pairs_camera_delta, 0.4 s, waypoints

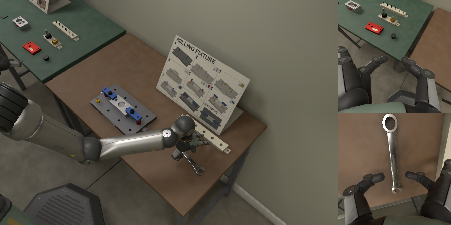R 77 176 1263, 8 55 83, 81 -52 26, 43, tips 0 -31 129, 23 103 129, 0 30 131, -23 102 129. L -739 -245 1399, 19 -22 96, 96 22 -14, 30, tips 0 24 145, 23 -101 131, 0 -23 146, -23 -100 132. Base. Camera 1158, 0 -59 -81

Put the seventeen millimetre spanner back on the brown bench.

R: position x=-44 y=-25 z=-58 rotation rx=+3.6 ry=+10.7 rz=-7.4 grip=+5 thumb thumb_x=+0 thumb_y=-3 thumb_z=+1 index index_x=+0 index_y=+0 index_z=+0 middle middle_x=+0 middle_y=+3 middle_z=+1 ring ring_x=+0 ring_y=+1 ring_z=+0 | L: position x=-1 y=+0 z=+0 rotation rx=+0.0 ry=+0.1 rz=+0.0 grip=+1 thumb thumb_x=+0 thumb_y=+0 thumb_z=+0 index index_x=+0 index_y=-2 index_z=-2 middle middle_x=+0 middle_y=+0 middle_z=+0 ring ring_x=+0 ring_y=-4 ring_z=-4 | base forward=+0 left=+0 turn_left=+0.0
